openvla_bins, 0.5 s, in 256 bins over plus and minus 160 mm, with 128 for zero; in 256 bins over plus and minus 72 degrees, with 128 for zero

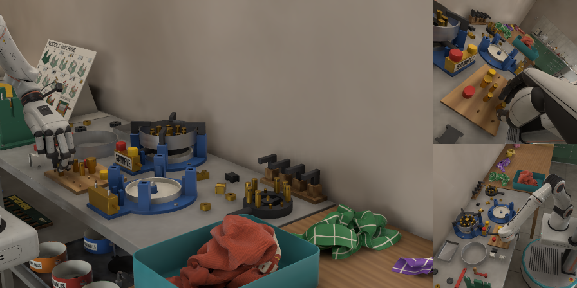R -467 59 1964, 5 96 28, 67 17 -72, 24, tips 21 44 176, 33 89 178, 9 90 178, -14 58 93, -30 56 84. Base. Camera 1513, -1 -95 -31

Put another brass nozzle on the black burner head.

128 129 128 128 128 128 28 128 131 128 128 124 128 128 125 128 128 128 128 128 128 128 128 128 128
